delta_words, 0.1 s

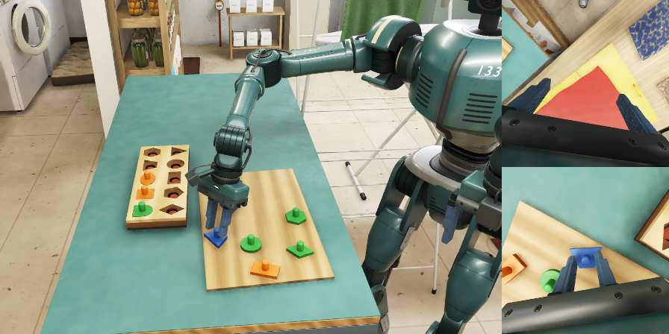R -78 711 873, -18 97 -19, -75 -1 66, 30. L 360 516 570, 0 100 0, 69 0 -73, 110. Base. Camera 755, 0 53 85, 100 0 0

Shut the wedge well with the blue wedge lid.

R down 7 L right 0 B500500500
